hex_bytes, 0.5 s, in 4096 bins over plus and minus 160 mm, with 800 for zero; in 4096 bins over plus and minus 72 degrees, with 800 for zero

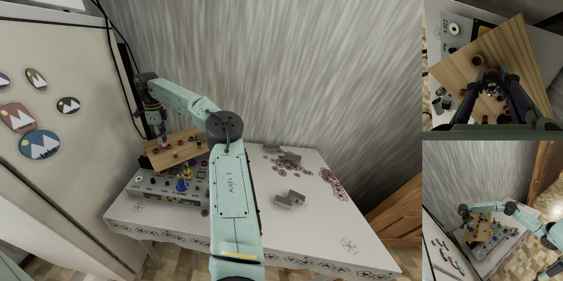R -232 372 538, 1 100 -3, -10 3 99, 28. Base. Head 24 35. Camera 565, 0 58 81, 100 0 0

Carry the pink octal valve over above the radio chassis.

800800800800800800DBA7FE7FD7FF800800
